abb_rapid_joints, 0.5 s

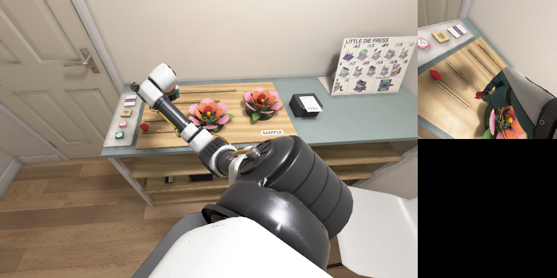R joints 28 21 87 0 -91 34, 528 -428 150, -9 3 -100, 76 -65 -9, 0, tips 15 41 124, 16 54 125, 7 45 63, -10 43 56, -22 42 51. Torso joints 446. Base. Head -53 53. Camera 37 -64 691, 36 -48 -80, -80 -60 0
MoveAbsJ [28.1,21.3,87.4,-0.3,-90.8,33.7], vmax, fine, tool0;
g_MoveTo 0.0;
Set_thumb [15.2,41.1,124.0];
Set_index [16.4,53.6,124.8];
Set_middle [6.7,44.7,62.9];
Set_ring [-10.2,42.7,55.8];
Set_little [-21.9,41.6,50.5];
Set_torso [445.9];
Set_base [0.0,0.0,0.0];
Set_head [-53.1,52.7];

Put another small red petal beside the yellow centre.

MoveAbsJ [27.0,38.2,88.4,34.4,-89.9,3.5], vmax, fine, tool0;
Set_thumb [16.1,50.0,120.6];
Set_index [17.5,46.6,122.2];
Set_middle [6.7,44.7,62.8];
Set_ring [-10.4,43.0,55.7];
Set_little [-21.2,40.7,51.1];
Set_base [0.0,-0.2,0.0];
